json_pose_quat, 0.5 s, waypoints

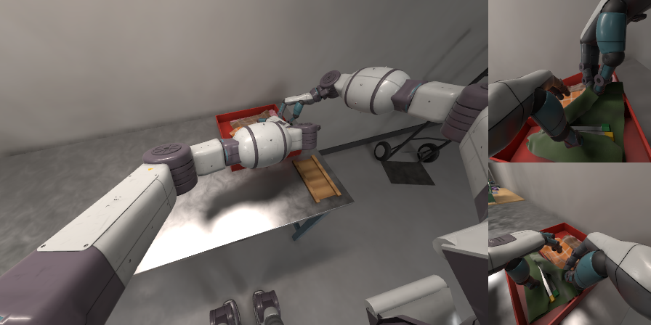R 740 -367 95, -32 40 -86, 78 63 0, 0, tips 22 54 151, 32 70 154, 6 67 153. L 710 -285 65, 35 8 -93, -85 -40 -35, 99, tips 22 2 153, 30 -118 155, 6 -118 155. Base. Head -14 54. Camera 164 -18 673, 56 -14 -81, -25 -97 0
{"right": {"position": [0.740, -0.367, 0.095], "rotation": [0.238, -0.416, -0.870, -0.115], "gripper": 0.000, "thumb": [0.022, 0.054, 0.151], "index": [0.032, 0.070, 0.154], "middle": [0.006, 0.067, 0.153]}, "left": {"position": [0.710, -0.285, 0.065], "rotation": [0.130, -0.828, 0.530, -0.125], "gripper": 0.099, "thumb": [0.022, 0.002, 0.153], "index": [0.030, -0.118, 0.155], "middle": [0.006, -0.118, 0.155]}, "base": [0.000, 0.000, 0.000], "head": [-0.250, 0.951]}

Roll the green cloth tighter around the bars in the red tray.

{"right": {"thumb": [0.025, 0.077, 0.140], "index": [0.029, 0.049, 0.145], "middle": [0.007, 0.059, 0.149]}, "left": {"position": [0.714, -0.287, 0.060], "gripper": 0.100, "thumb": [0.022, 0.003, 0.153], "middle": [0.006, -0.119, 0.155]}, "head": [-0.248, 0.951]}
